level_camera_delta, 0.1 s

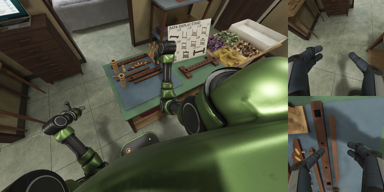R 121 568 578, 9 99 6, 47 1 -88, 57, tips 0 -38 146, 12 37 147, -12 37 147. L -498 645 239, -58 68 45, 78 30 55, 67, tips 0 42 146, 12 -42 147, -12 -42 147. Base. Head -26 61. Camera 673, 0 88 48, 100 0 0

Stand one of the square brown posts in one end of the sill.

R449521485503502492499t500500500i500500500m500500500 L500500500500500500501t500500500i500500500m500500500 B500500500 E500500
